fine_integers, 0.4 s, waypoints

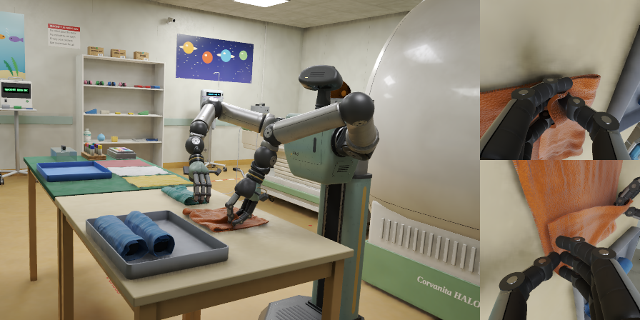R 580 -54 854, 16 62 -77, 6 77 63, 0, tips 0 -8 145, 23 4 146, 0 7 148, -23 4 146. L 574 168 833, 43 -10 -90, 90 -1 43, 0, tips 0 7 144, 23 6 143, 0 -11 149, -23 1 144. Base. Camera 1292 1311 1233, -53 -83 -15, -84 53 5
58041,-5419,85397,1645,28321,10027,0,0,-816,14461,2303,392,14623,0,726,14763,-2303,414,14641,57401,16807,83306,19643,19071,3449,0,0,663,14438,2303,563,14327,0,-1081,14863,-2303,132,14385,0,0,0

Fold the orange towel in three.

58388,-5861,87552,-1865,28297,8120,2791,0,-2316,14461,2303,2193,14669,0,2190,14694,-2303,2114,14641,57270,16866,83303,19658,19120,3398,2984,0,2478,14464,2303,-2200,14643,0,-2181,14663,-2303,-2151,14630,-15,-1,1
